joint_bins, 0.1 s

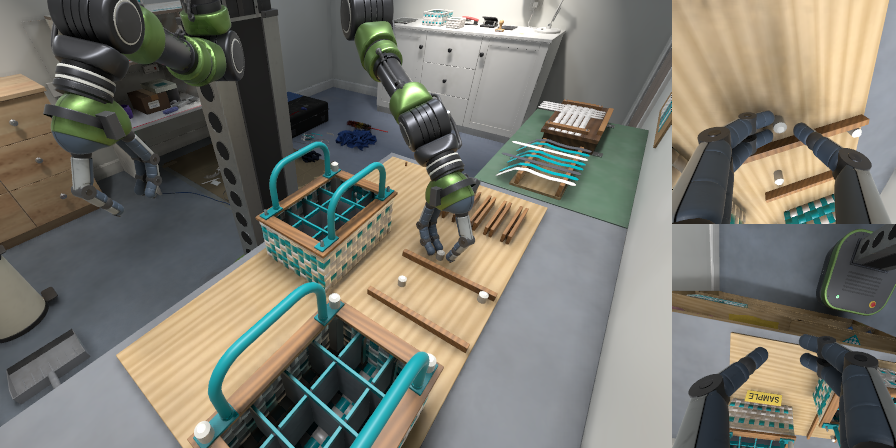R joints 55 -15 131 -12 -78 -163, 253 -503 999, 0 0 -100, -29 96 0, 34, tips 0 -26 146, 12 25 147, -12 25 147. L joints -35 29 43 -23 -22 -143, 625 -146 833, 17 -19 -97, 93 -29 22, 21, tips 0 19 146, 12 -19 147, -12 -19 147. Torso joints 736. Base. Camera 758 -616 1273, -50 59 -64, 77 63 -3

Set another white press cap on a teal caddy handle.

128 128 128 128 128 128 69 128 128 128 128 128 128 128 128 128 128 128 127 128 128 128 43 128 128 128 128 128 128 128 128 128 128 128 128 128
